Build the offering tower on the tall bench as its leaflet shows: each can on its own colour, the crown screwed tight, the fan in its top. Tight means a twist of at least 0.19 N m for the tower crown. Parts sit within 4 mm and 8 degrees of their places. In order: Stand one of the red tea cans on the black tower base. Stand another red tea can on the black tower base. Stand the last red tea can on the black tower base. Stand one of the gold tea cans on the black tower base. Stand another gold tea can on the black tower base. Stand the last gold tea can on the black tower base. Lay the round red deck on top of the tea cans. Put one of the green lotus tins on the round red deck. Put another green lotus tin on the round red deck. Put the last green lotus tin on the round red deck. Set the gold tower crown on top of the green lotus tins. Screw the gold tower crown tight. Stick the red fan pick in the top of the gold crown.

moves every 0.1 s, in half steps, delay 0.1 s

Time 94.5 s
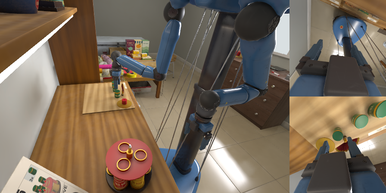C532 R456636497500600500507500600062e531594477 L568631369500600500455500589094e640573405

R500562500
R500552500
R500534500
R500518500
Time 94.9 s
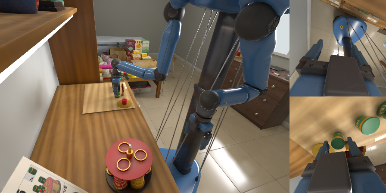C532 R456649497500600500507500600062e533594476 L568631369500600500455500589094e640573405

R500508500
hold
hold
R500500500500500500469
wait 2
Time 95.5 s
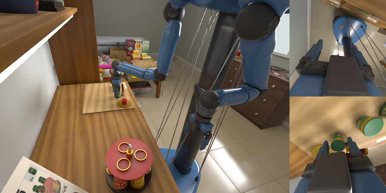C532 R456650497500600500507500600062e533594476 L568631369500600500455500589094e640573405

hold
hold
hold
hold
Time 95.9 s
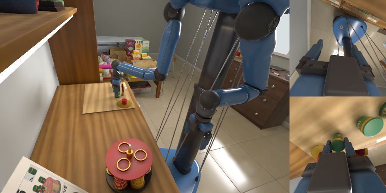C532 R456650497500600500507500600042e533594476 L568631369500600500455500589094e640573405

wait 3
R501486498
R501472496502498501500
R501452484501494503500
R501438465501490503500
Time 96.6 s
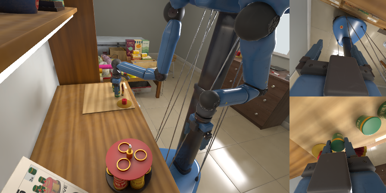C532 R456647497499600500506500600042e534594476 L568631369500600500455500589094e640573405

R503436440501488503500
R508444419501490503500
R509454406499490504500
R508464400498490503500
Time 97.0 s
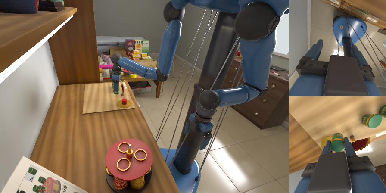C532 R457634485497600501499499600042e536594475 L568631369500600500455500589094e640573405

R509472398496490502500
R508476396496488502500
R510478394496488502500
R508482393496490502500
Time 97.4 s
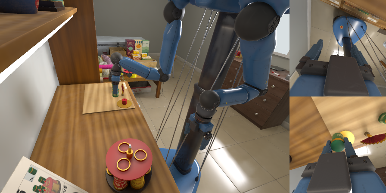C532 R459627463494600500490500600042e537594474 L568631369500600500455500589094e640573405

R506484392496490502500
R506486392496490499500
R506488392496490499500
R503490392496490499500
